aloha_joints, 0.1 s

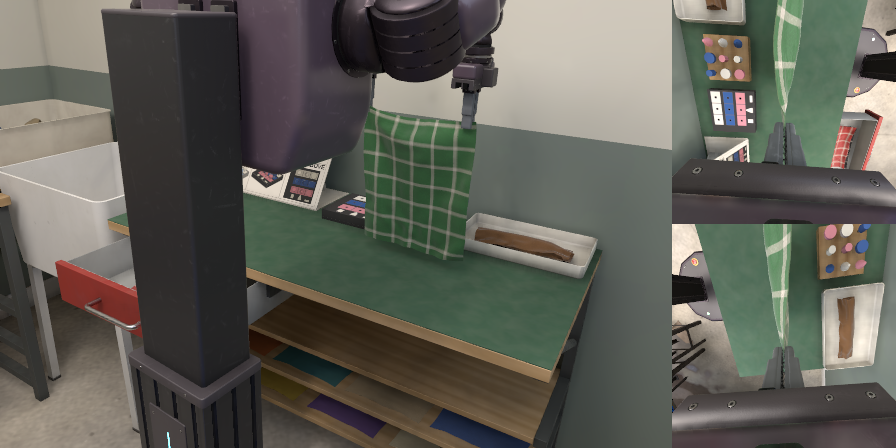R joints 120 17 -121 83 -72 31 60, 549 -103 1174, 0 0 -100, 100 4 0, 2. L joints 125 23 -126 88 -69 32 64, 540 143 1179, 0 0 -100, -100 -3 0, 2. Torso joints 876. Base. Camera -527 -546 1404, 75 54 -38, 59 -81 2
[2.177, 0.393, -2.207, 1.544, -1.206, 0.565, 1.109, 0.02, 2.095, 0.303, -2.115, 1.443, -1.263, 0.537, 1.051, 0.02, 0.876, 0.000, 0.000, 0.000]

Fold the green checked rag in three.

[2.140, 0.352, -2.230, 1.444, -1.196, 0.578, 1.061, 0.00, 2.059, 0.252, -2.140, 1.336, -1.250, 0.550, 0.999, 0.00, 0.876, 0.000, 0.000, 0.000]
